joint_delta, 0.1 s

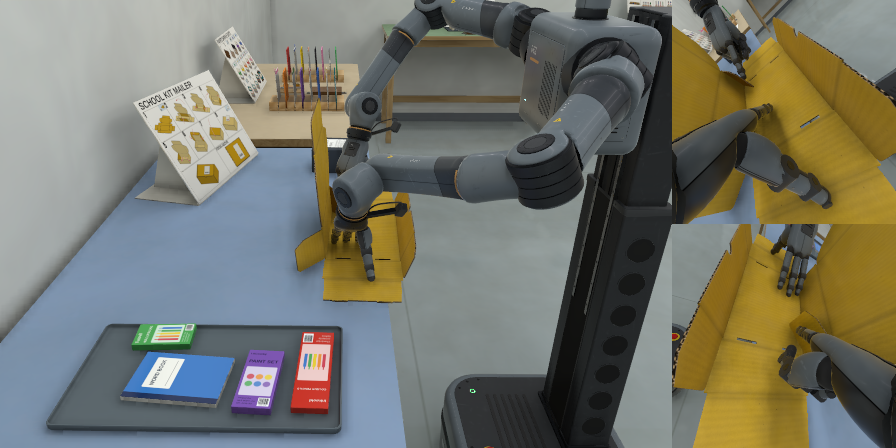R joints 89 66 -124 96 -54 23 137, 501 -176 882, -11 -19 -98, 48 85 -22, 0, tips 37 82 87, 34 148 90, 6 40 65, -13 37 60. L joints 46 62 -66 105 86 -51 -41, 516 162 855, 3 16 -99, -8 98 16, 96, tips 43 12 121, 34 -145 93, 6 -156 97, -22 -144 97. Torso joints 714. Base. Camera 547 1212 1470, 1 -90 -44, -100 -1 0

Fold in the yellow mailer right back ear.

R432576559500536557332500t500500500i500502498m500499501r500500500 L505491488492486489508500t500498501i500500500m500507508r500500500 B500500500
